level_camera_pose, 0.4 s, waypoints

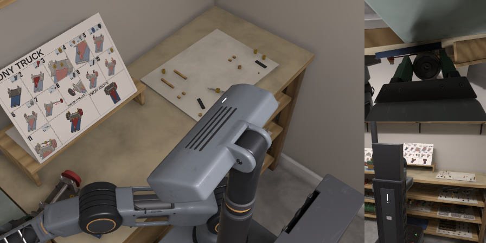R -420 1140 580, 36 57 74, -90 0 44, 60. Base. Camera 1186, 0 76 65, 100 0 0
R395785395536557574410500544060 B500500500

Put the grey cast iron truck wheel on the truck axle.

R395785396536556574410500544050
